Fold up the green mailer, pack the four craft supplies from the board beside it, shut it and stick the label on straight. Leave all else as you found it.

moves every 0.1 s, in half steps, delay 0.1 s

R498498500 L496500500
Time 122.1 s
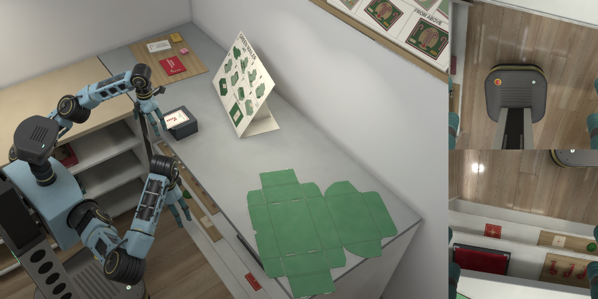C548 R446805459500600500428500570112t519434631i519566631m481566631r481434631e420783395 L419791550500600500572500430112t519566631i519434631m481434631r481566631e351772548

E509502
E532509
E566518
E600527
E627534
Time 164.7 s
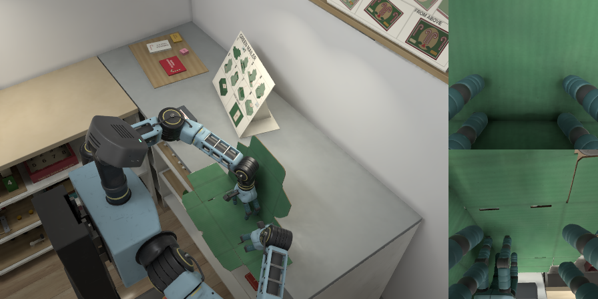C548 R514825443479585549410503456064t518460631i519540631m481540631r481460631e508786343 L510843487499600500448500585063t518540631i519460631m481460631r481539631e444765517

R426532514467494468500 L518500525501492496500
R425532519469494469500 L496496530504494493500
R423534522472494472500 L468494536506498489500
R420534525472494474500 L445494538507500488500
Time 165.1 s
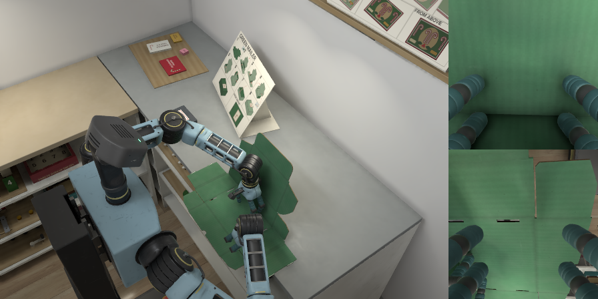C548 R502831445494595531413511452064t518460631i519540631m481540631r481460631e510794355 L512843492501600501444500583063t518540631i519460631m481460631r481539631e442764519

R419534526472494474500 L441500537509500489500
R419534526472494474500 L456514526
R424532523475496474500e498524612 L476528514
R446524515481496482500e502508582 L491528505500500500500
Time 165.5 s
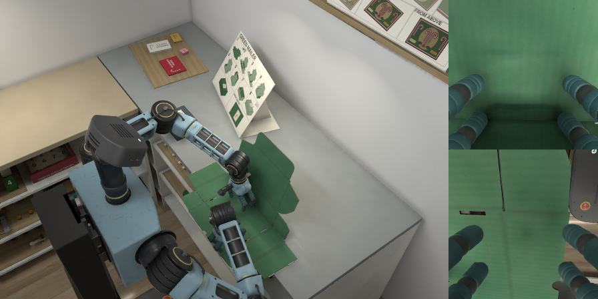C548 R489837449508598515417515447064t518460631i519540631m481540631r481460631e510801373 L504844497507600505444500583063t518540631i519460631m481460631r481539631e435763526

R472512508490498490500
hold
Lt500501500
R500500500
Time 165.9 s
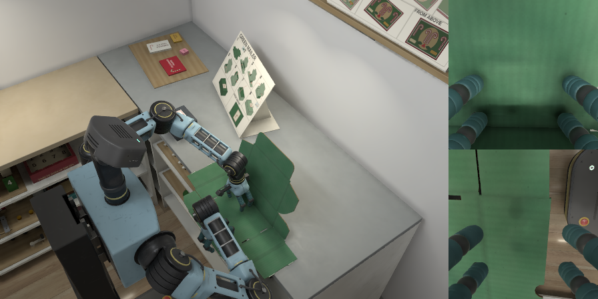C548 R484839450515598510418518445064t518460631i519540631m481540631r481460631e510801378 L504845498507600505444500583064t518540631i519460631m481460631r481539631e436763526

hold
L497516500
R500502500501500498500 Li500500501
R500522500506502489500e504496493 Lt500501501
R501542498514504480500e507490488
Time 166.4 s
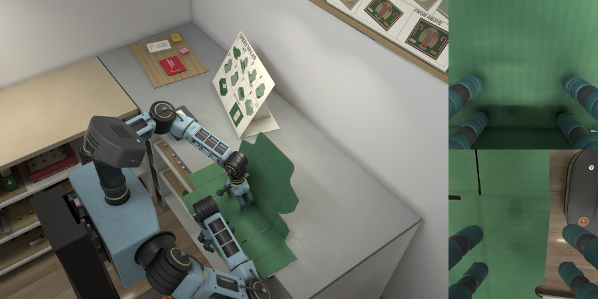C548 R485840450515598510418518445064t518460631i519540631m481540631r481460631e510801378 L504845498507600504444500583064t518540630i519460630m481460631r481539631e436764526

R512546505515504479500e515482491
R525534513512502482500e521474499
R533508519e521474507
R535484521 Li500500501
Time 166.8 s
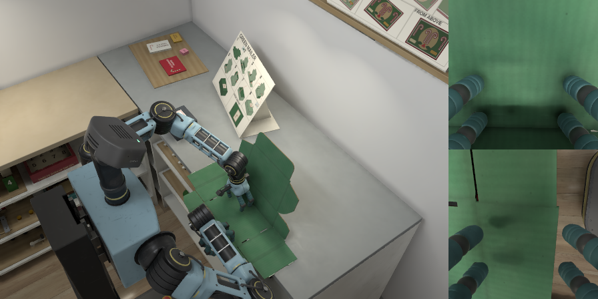C548 R487846451526595517420531449064t518460631i519540631m481540631r481460631e513797377 L504845498507600504444500583064t518540631i519460631m481460631r481539631e436764526

R527456517
R524438518 Li500499502
R528428520i500493501m500492501 Lt501500502
R535430526i500491501m500490501
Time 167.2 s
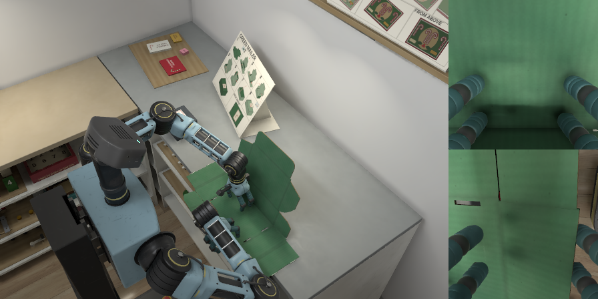C548 R491840453527595517421532448070t518460631i519546630m481547631r481460631e515794379 L504845498507600504444500583064t518541631i519461631m481460631r481539631e435764526

R546440532i500490501m500489501 Lt501499501
R556452539i500489500m500488500
R564468542m500489500 Lt500501500i500499500m500501500r500499500
R567484545i500492500 Lt500497499i500506499m500508499r500493499
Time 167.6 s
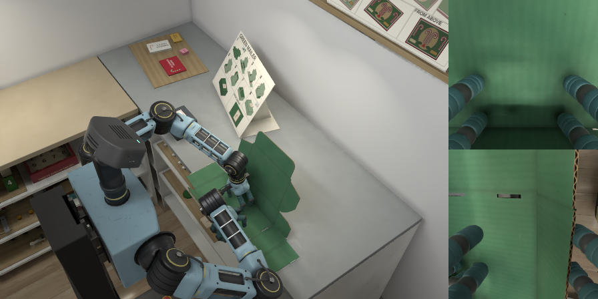C548 R499830458527595517420532449065t518460631i519541631m481542631r481460631e518789382 L504844498507600504444500583064t519540632i519460632m481460631r481539631e436764526

R565502543i500493500m500491499 Lt500494499i500512498m500512499r500489499
R564516542 Li500510499m500509499r500491499
R555526534 Lt500495500i500507500m500503500r500498500
R542530527i500496500m500494500 Lt500496500i500504500m500497500r500503500
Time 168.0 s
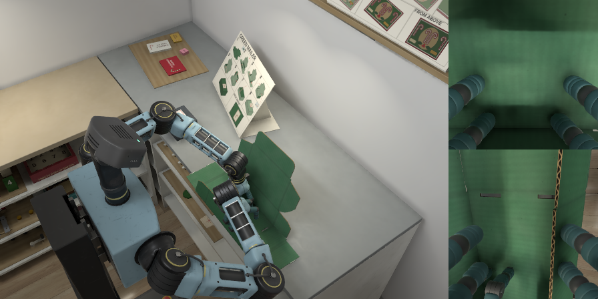C548 R510831465527595517420531449062t518460631i519538631m481538631r481460631e518788385 L504845498507600505444500583062t518540631i519462630m481469630r481531630e436764526

R526524516m500496500 Lt500497501i500503501m500495501r500505501
Ri500498500 Li500502501m500495501r500505501
Lt500498501i500501501
Ri500497500m500496501 Lt501499500m500497500r500503500
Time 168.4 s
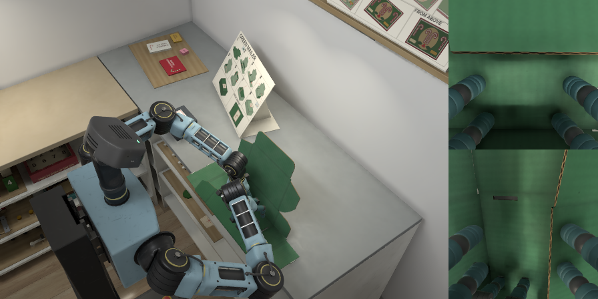C548 R513833468526595517420531448063t518460631i519539631m481539631r481460631e518788385 L504845498507600505444500583062t518540631i519462631m481465631r481535631e436764526

Ri500497500
Ri500497500m500496501 Lm500498500r500502500
Ri500497500 Li500500501m500498500r500502500
hold
Ri500497500
Rm500496501
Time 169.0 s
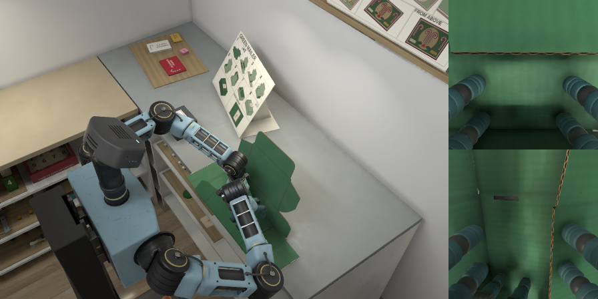C548 R513833468525595517420531448064t518460631i519540631m481540631r481460631e518788385 L504845498507600504444500583062t518540630i519462631m481462631r481538631e435764526

hold
hold
Ri500497500
hold
hold
hold
hold
hold
Rm500496502
hold
Ri500498501
hold
Rm500496501
hold
Ri500498500
hold
Rm500496500
Ri500498499
hold
hold
hold
hold
hold
hold
hold
Ri500498501
hold
Rm500495501
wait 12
R495500496
R479484485
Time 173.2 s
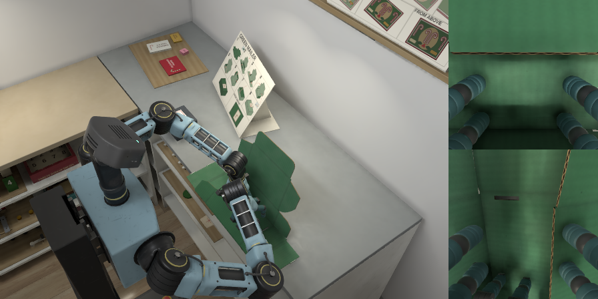C548 R513833468526595517420531448064t518460631i519540631m481540631r481460631e518788385 L504845498507600504444500583062t518540630i519462631m481462631r481538631e435764526

R461474475i500498500
R445472466
R444478464i500501499
R453490469i500502500m500499500
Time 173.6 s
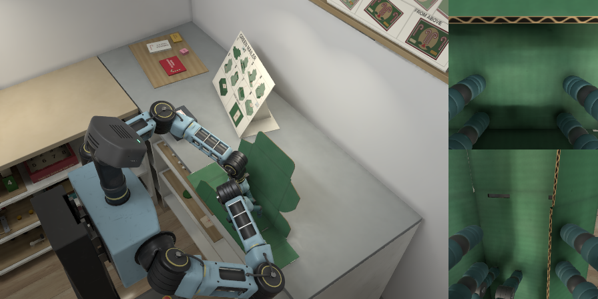C548 R507829464527595518420532449062t518460631i519538631m481536632r481460631e518788383 L504845498507600504444500583062t518540630i519462631m481462631r481538631e435764527

R464498478m500501500
R471504481i500501500
R471486481m500502500
R470454480m500503499e513474503
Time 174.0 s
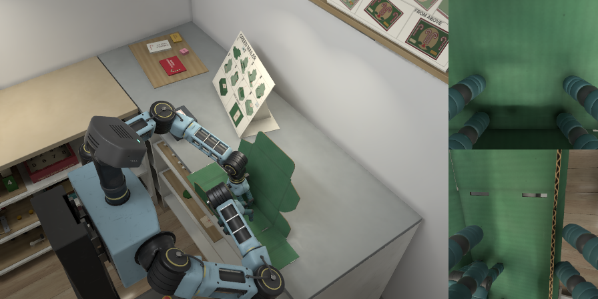C548 R501829460527595518420533449064t518460631i519540631m481537632r481460631e518789382 L504845498507600504444500583062t518540630i519462631m481462631r481538631e435764527

R484438463505500509500e521456471
R513448441512496523500e519452404
R547478412518494541500e497462324 Le504500495
R573504389524490553500e465454277
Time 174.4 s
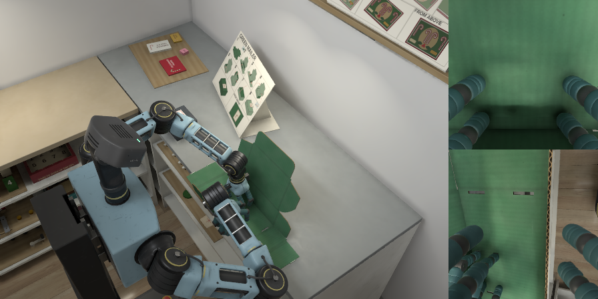C548 R500821453521595522419529449064t518460631i519540631m481539631r481460631e520783369 L504845498507600504444501583062t518539630i519461631m481462631r481538631e435763526

R582532381527490558500e439442279
R583560387530492555500
R576586404527494548500
R566612420525496542500
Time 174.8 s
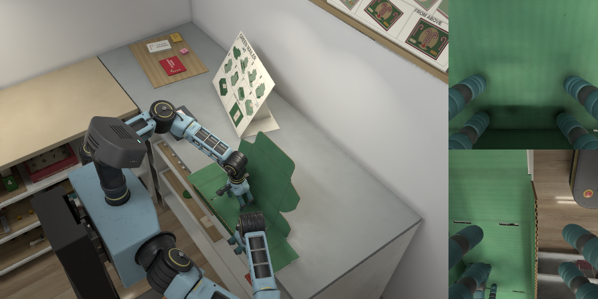C548 R511827435487592536416509447064t518460631i519540631m481540631r481460631e510774337 L504845498507600504444500583062t518540630i519462631m481462631r481538631e436763526

R550604443519498531500
R529570464
R511530486503500505500
hold
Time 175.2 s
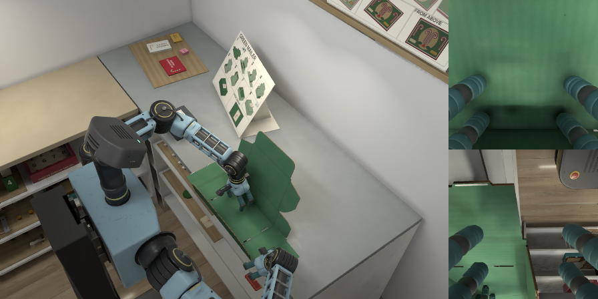C548 R519842426471585545416500446064t518460631i519540631m481540631r481460631e507774333 L504845498507600504444500583062t518540630i519462631m481462631r481538631e435763526

hold
hold
R486498535500498500500
R480498569500496500500
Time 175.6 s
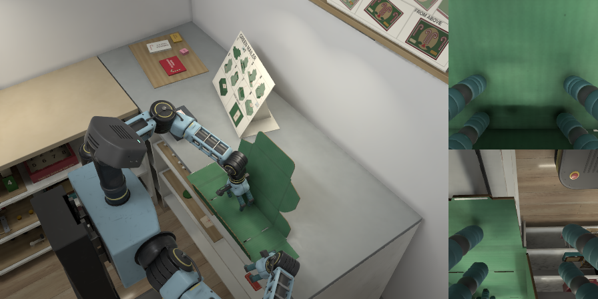C548 R519842426472585545416500446064t518460631i519540631m481540631r481460631e507774334 L504845498507600504444500583062t518540630i519462631m481462631r481538631e436763526

R493498590
R519498591500496500500
R540500587
R544500588
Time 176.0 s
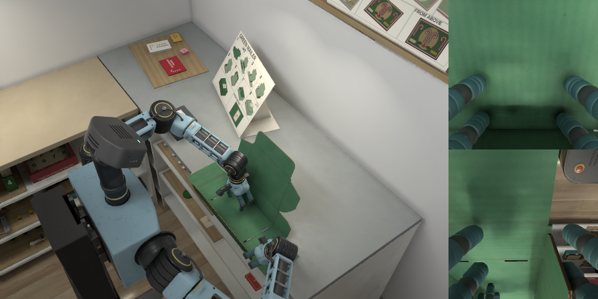C548 R520842441470585544417499444064t518460631i519540631m481541631r481460631e512783346 L504845498507600504444500583062t518540630i519462631m481462631r481538631e436763526

R526500591
R499498595
R466498586
R444498571m500497501
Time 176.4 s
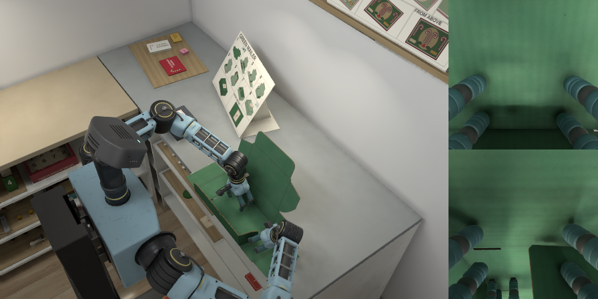C548 R522842456469585544418499443064t518460631i519540631m481541631r481460631e516789360 L504845498507600504444500583062t518540630i519462631m481462631r481538631e436763526

R450500542
R471500520
hold
R496500502
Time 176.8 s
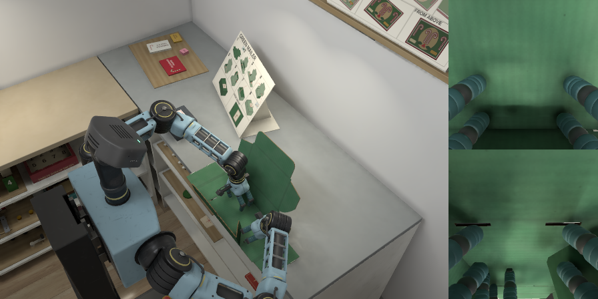C548 R516842462470585544417500444064t518460631i519540631m481538632r481460631e516790363 L504845498507600504444500583062t518540630i519462631m481462631r481538631e436763526

Rm500501500
Rm500502500
hold
R500500500
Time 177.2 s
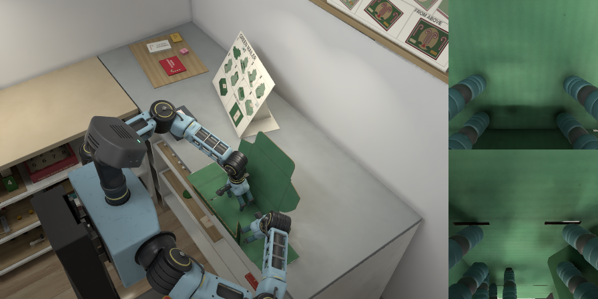C548 R516842462470585544417500444064t518460631i519540631m481538632r481460631e516790363 L504845498507600504444500583062t518540630i519462631m481462631r481538631e436763526

Rm500503499
hold
hold
hold
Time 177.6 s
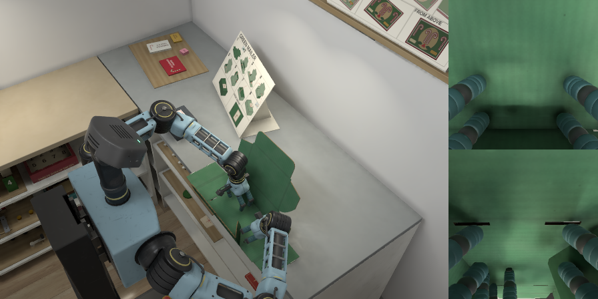C548 R516842462470585544417500444064t518460631i519540631m481540631r481460631e516790363 L504845498507600504444500583062t518540630i519462631m481462631r481538631e436763526

Rm500502500
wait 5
Rm500502501
hold
hold
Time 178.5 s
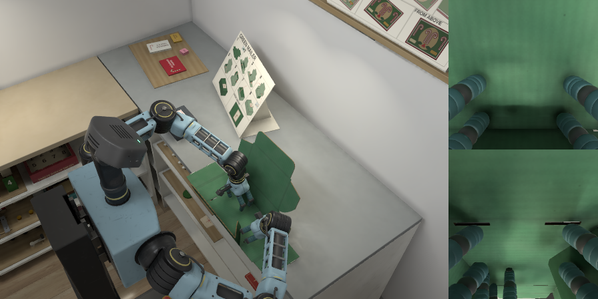C548 R516842462470585544417500444064t518460631i519540631m481540631r481460631e516790363 L504845498507600504444500583062t518540630i519462631m481462631r481538631e436763526

R503500497
R527500480
R552500455
R567500428
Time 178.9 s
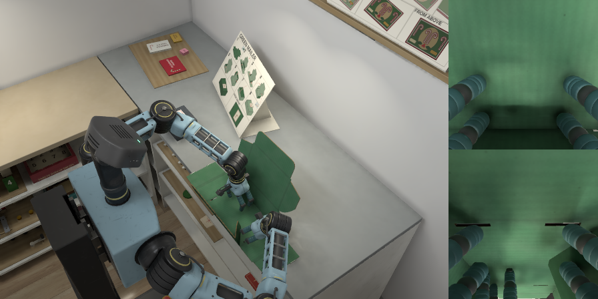C548 R518842460470585544417500444064t518460631i519540631m481541632r481460631e516789361 L504845498507600504444500583062t518540630i519462631m481462631r481538631e436763526

R567502405m500500499
R563500392m500499499
R565500396
R581500442m500499500
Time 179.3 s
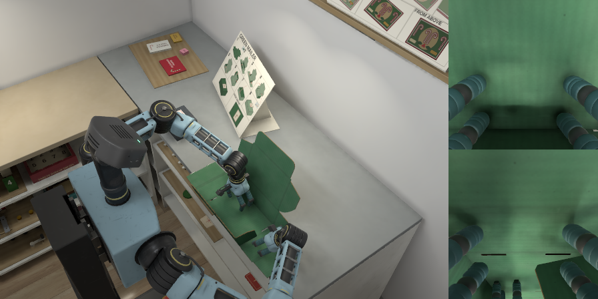C548 R529842444470585544417500444064t518460631i519540631m481541631r481460631e514785350 L504845498507600504444500583062t518540630i519462631m481462631r481538631e436763526

R597502502
R599500550
R580498573
R525498583
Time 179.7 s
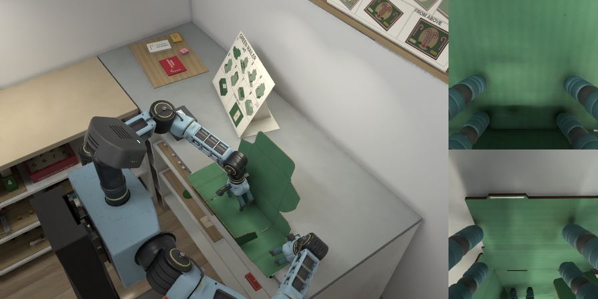C548 R545842443469584544417499444064t518460631i519540631m481540631r481460631e517786361 L504845498507600504444500583062t518540630i519462631m481462631r481538631e436763526

R471498580
R430500544
R413498501
R405500477
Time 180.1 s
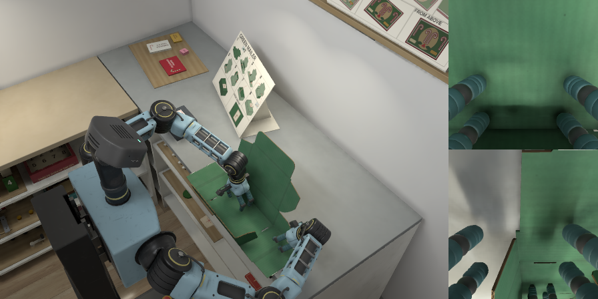C548 R541842454470585544417500444064t518460631i519540631m481540631r481460631e517788364 L504845498507600504444500583062t518540630i519462631m481462631r481538631e436763526

R402500481
R401500510
R410500540r500503500
R433500569
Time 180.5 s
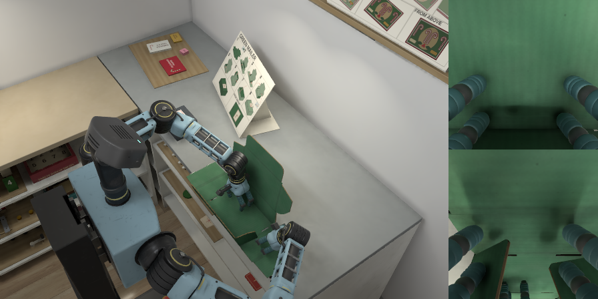C548 R526842452471585544417501444064t518460631i519540631m481540631r481458631e515788357 L504845498507600504444500583062t518540630i519462631m481462631r481538631e436763526

R455500580
R479498563r500503500
R489498535
hold
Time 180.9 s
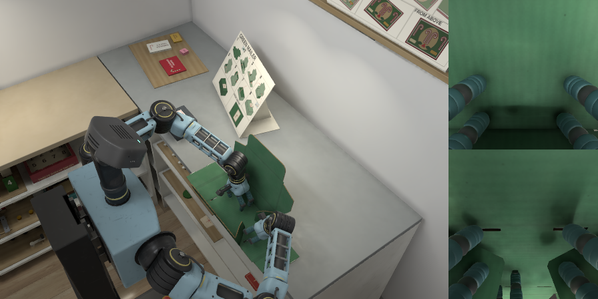C548 R518842463470585544417500444064t518460631i519540631m481540631r481461631e516791366 L504845498507600504444500583062t518540630i519462631m481462631r481538631e436763526

hold
Rr500499500
hold
Rr500498500
